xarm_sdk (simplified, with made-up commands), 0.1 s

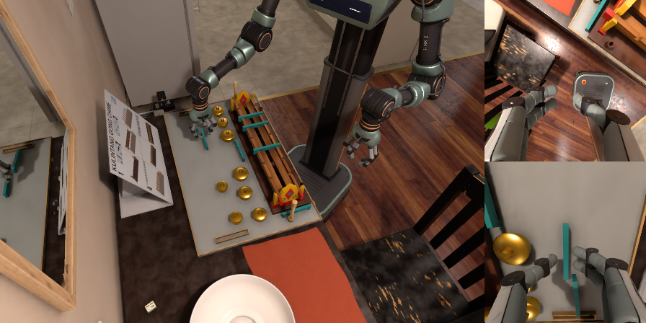R 515 -283 815, 0 0 -100, 88 -48 0, 23, tips 0 -21 146, 12 19 146, -12 19 147. L 342 300 967, 0 4 -100, 0 -100 -4, 23, tips 0 20 146, 12 -19 146, -12 -19 147. Base. Camera 1115 486 1800, -47 -43 -77, -67 74 0
right.set_servo_cartesian([515.1, -282.7, 815.3, -179.8, 0.1, 61.3])
right.set_gripper_position(152)
right.move_thumb(0.0, -20.5, 145.8)
right.move_index(11.5, 19.1, 146.3)
right.move_middle(-11.5, 19.2, 146.6)
left.set_servo_cartesian([342.2, 299.9, 967.1, -177.9, -0.2, 0.0])
left.set_gripper_position(153)
left.move_thumb(0.0, 20.4, 145.5)
left.move_index(11.5, -19.3, 146.3)
left.move_middle(-11.5, -19.4, 146.6)
base.move(0.0, 0.0, 0.0)

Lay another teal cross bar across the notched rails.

right.set_servo_cartesian([516.9, -282.8, 812.4, -180.0, -0.2, 60.4])
right.set_gripper_position(155)
right.move_index(11.5, 19.4, 146.4)
right.move_middle(-11.5, 19.8, 146.3)
left.set_servo_cartesian([341.4, 299.8, 967.4, -177.9, -0.2, 0.0])
left.set_gripper_position(158)
left.move_thumb(0.0, 20.3, 145.6)
left.move_index(11.5, -19.1, 146.3)
left.move_middle(-11.5, -19.3, 146.4)
